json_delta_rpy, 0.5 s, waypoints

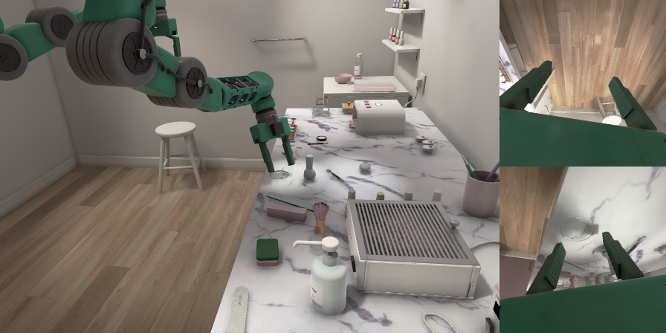R 380 -352 30, -22 -36 -91, 85 -53 0, 66. L 534 127 309, 0 0 -100, 0 100 0, 104. Base. Camera -554 -678 475, 83 38 -41, 39 -92 -6

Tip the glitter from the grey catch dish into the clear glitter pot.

{"right": {"position": {"x": -2.8, "y": 0.9, "z": 0.0}, "rotation": {"roll": 0.0, "pitch": 0.2, "yaw": 1.1}}, "left": {"position": {"x": 0.4, "y": -0.1, "z": 0.2}, "rotation": {"roll": 0.0, "pitch": -0.1, "yaw": 0.0}}}
